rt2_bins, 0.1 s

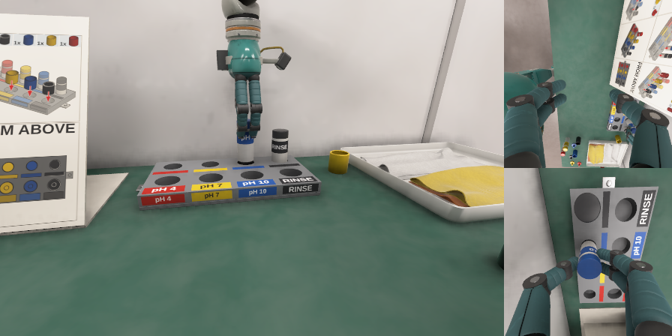R 643 -102 913, 0 -1 -100, -100 0 0, 24, tips 0 -20 145, 12 20 147, -12 20 146. L 369 249 1152, 0 1 -100, 100 -1 0, 64, tips 0 41 145, 12 -40 147, -12 -40 147. Base. Head -12 20. Camera 193 -19 998, 92 -20 -34, -21 -98 0

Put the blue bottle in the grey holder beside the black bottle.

0 128 128 127 128 128 128 237 128 128 128 128 128 128 128 128 128 128 128 128 128 128 128 124 128 128 128 128 128 128 128 128 128 128 128 128 128 128
